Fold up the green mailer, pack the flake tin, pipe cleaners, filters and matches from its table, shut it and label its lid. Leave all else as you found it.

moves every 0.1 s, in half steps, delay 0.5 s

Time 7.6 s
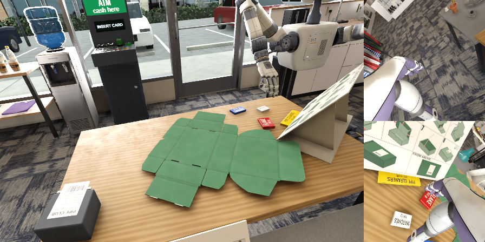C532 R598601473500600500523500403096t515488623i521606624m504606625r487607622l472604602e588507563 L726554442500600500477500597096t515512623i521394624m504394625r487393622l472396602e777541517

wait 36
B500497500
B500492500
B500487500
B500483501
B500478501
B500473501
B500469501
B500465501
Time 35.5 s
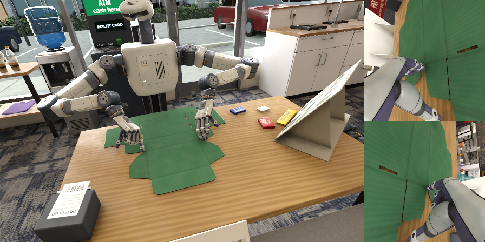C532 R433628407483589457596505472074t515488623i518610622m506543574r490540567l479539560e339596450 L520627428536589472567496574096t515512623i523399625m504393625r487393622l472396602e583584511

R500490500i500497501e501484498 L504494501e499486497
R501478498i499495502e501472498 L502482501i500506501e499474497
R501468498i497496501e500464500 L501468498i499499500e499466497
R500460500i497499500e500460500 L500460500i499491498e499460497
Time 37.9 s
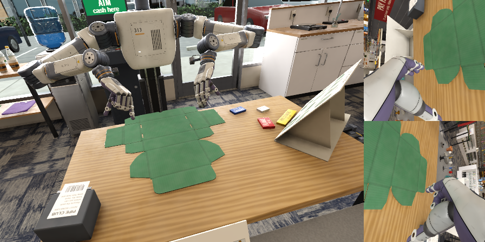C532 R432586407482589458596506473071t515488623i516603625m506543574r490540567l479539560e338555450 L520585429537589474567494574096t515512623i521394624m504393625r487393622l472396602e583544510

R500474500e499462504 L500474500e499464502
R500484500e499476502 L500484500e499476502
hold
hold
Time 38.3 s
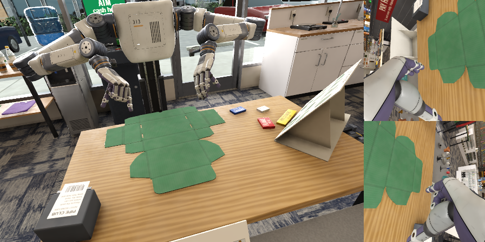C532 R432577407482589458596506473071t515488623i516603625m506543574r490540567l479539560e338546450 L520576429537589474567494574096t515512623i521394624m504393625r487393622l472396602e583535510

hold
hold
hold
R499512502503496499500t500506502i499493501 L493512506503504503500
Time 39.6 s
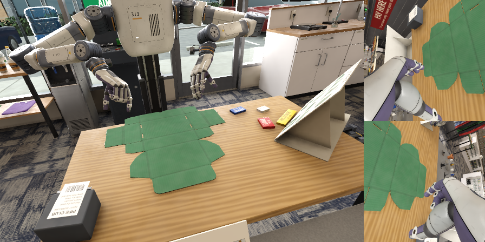C532 R432581408489593464598505483052t515500625i515590626m506543574r490540567l479539560e336540453 L516581432530593477574493567096t515512623i521394624m504393625r487393622l472396602e583530511

R499560504517482494500t499503501i501494498m500500498r500501498l500501498 L471558525513518512500
R499560504516482493500t500501500i500499500m500500499r500500499l500501500 L471560525513518512500
R499560504516482493500t501505497i501496499m500500498r500500498l500500499 L470558522513518512500e487518484
R497560503517480496500t501499498i500502500m500500501r500500501l500500501 L471558523514520512500
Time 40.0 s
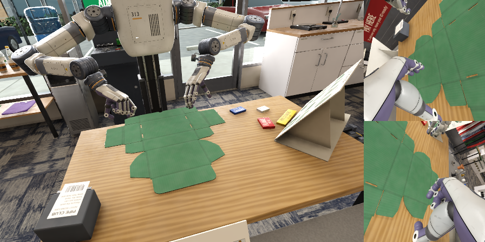C532 R432594409497597475600502496032t516514611i516579609m506543574r490540567l479539560e336542455 L509593438519596482583494556096t515512623i521394624m504393625r487393622l472396602e582535512

R498548499517480496500 L478546517513520512500
R498540499515482495500 L484540513513518512500
R499544502510488496500 L485546511508510507500
R499556504505494498500 L487558512
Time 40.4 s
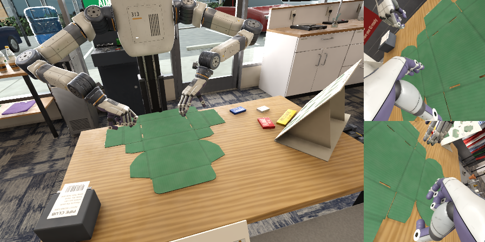C532 R432607410505599487599497510028t515517609i516575607m506543573r490540565l479539559e338546454 L502606443508599489590497544096t515512623i521394624m504393625r487393622l472396602e580539511

R499552502 L489554511
R500542500 L497540503
R502532501 L500526500
R504526501 L500518500
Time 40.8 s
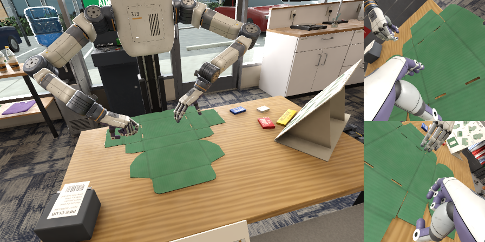C532 R432618411509600500597491523029t516516607i516577607m506543574r490540566l478539560e344552453 L497617447499600498595501530096t515512623i521394624m504393625r487393622l472396602e577543507

R502514501 L502516501
hold
L504514501t500498501
Lm499499501
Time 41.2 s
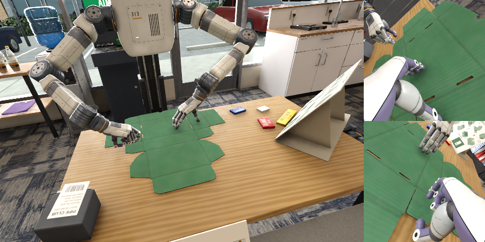C532 R432628412510599503596489526029t516516607i516577607m506543574r490540566l478539560e348557453 L495627449498600499596502529096t515512623i521394624m504393625r487393622l472396602e574549506

Lt500497501
hold
R501500496 Lm499499501
R502500494 Lt500497501m499499501
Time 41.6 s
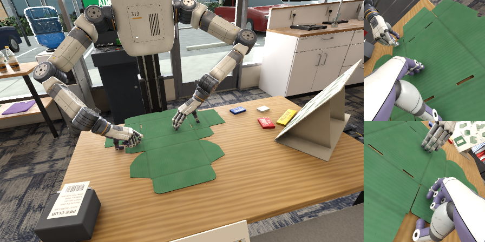C532 R432632412510599502596490526029t516516607i516577607m506543574r490540566l478539560e350559454 L495628449497600498596503529096t515514622i521394624m505394625r487393622l472396602e574550507

hold
Lt500496501m499498501
hold
hold
R504504500 L502522501
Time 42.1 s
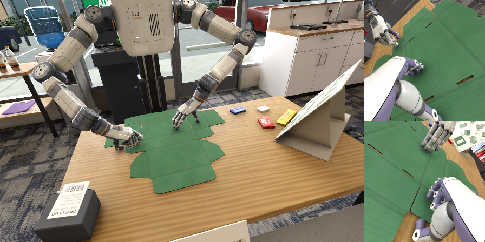C532 R432631412510599502596490526029t516516607i516577607m506543574r490540566l478539560e349559454 L495628449497600498596503529096t515513623i521394624m504394625r487393622l472396602e574550507

R510506502 L502530501
R512504503 Lm498498501
R513502499e505498493 Lt499494502
R513502499e503496493 L504530501
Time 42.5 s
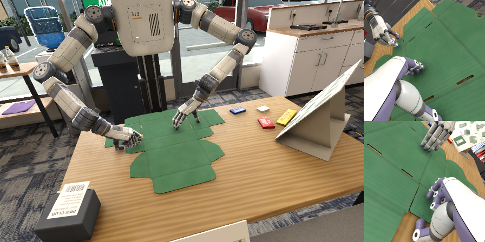C532 R432631412510599502596490526029t516516607i516577607m506543574r490540566l478539560e350559453 L495628449497600498596503529096t515513623i521394624m504394625r487393622l472396602e574549507

R513502499 Lt500493502
R511496500t499502499 Lt500492502m498496501
R511488500t499503499
R512480498t499504498 Lt500491503m498495502
